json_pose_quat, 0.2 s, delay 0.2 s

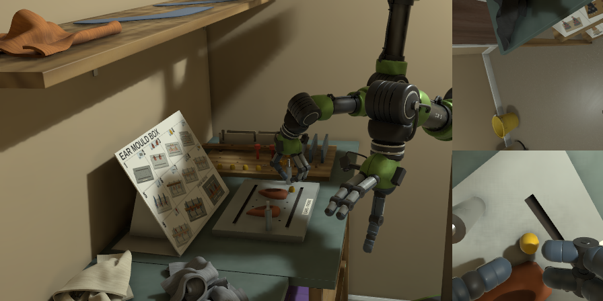R 491 -167 54, -2 9 -100, -42 90 9, 22, tips 0 -21 129, 12 19 131, -12 18 130. L 683 498 233, 66 30 -69, -63 -29 -72, 126, tips 0 75 145, 12 -74 147, -12 -74 147. Base. Camera 1176 1286 690, -30 -90 -31, -94 33 -5
{"right": {"position": [0.491, -0.167, 0.054], "rotation": [0.001, -0.217, 0.975, 0.047], "gripper": 0.022, "thumb": [0.000, -0.021, 0.129], "index": [0.012, 0.019, 0.131], "middle": [-0.012, 0.018, 0.130]}, "left": {"position": [0.683, 0.498, 0.233], "rotation": [0.331, -0.775, 0.495, -0.212], "gripper": 0.126, "thumb": [0.000, 0.075, 0.145], "index": [0.012, -0.074, 0.147], "middle": [-0.012, -0.074, 0.147]}, "base": [0.000, 0.000, 0.000]}

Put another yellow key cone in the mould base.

{"right": {"position": [0.495, -0.238, 0.125], "rotation": [0.002, -0.192, 0.981, 0.031], "thumb": [0.000, -0.020, 0.129]}}
